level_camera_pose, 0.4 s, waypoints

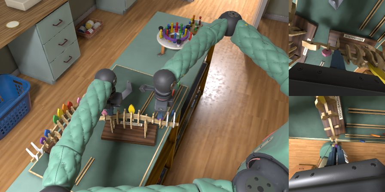R 71 881 701, -2 100 1, 15 0 99, 5. L -152 908 735, 0 100 0, 99 0 -15, 0. Camera 1069, 0 73 68, 100 0 0
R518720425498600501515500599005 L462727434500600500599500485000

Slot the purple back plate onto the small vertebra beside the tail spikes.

R518721425499600499515501599020 L462728434500600500599500485000
